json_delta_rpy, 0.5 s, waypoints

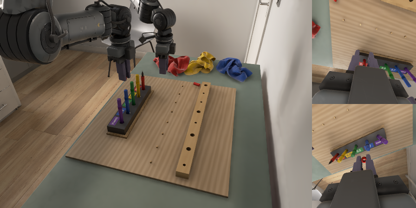R 54 -60 999, 1 0 -100, -23 -97 0, 15. L 150 125 945, -1 0 -100, 6 -100 0, 27. Base. Camera 397 -755 1426, -25 77 -59, 95 30 -1

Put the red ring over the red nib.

{"right": {"position": {"x": 6.1, "y": 141.5, "z": -20.8}, "rotation": {"roll": -0.1, "pitch": 0.3, "yaw": 11.7}, "grip": 0.00}, "left": {"position": {"x": 112.9, "y": 111.5, "z": -62.1}, "rotation": {"roll": 0.1, "pitch": -0.3, "yaw": -21.3}}}
